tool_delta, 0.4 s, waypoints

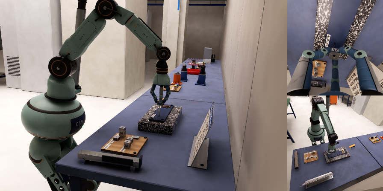R 101 350 1245, -1 100 0, 86 1 -51, 25, tips 0 -21 146, 18 10 146, -17 10 146. Base. Camera 1298, 1 25 97, 100 -4 0

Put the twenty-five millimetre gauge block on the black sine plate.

R499501529501499500485t500505498i492495497m507497497
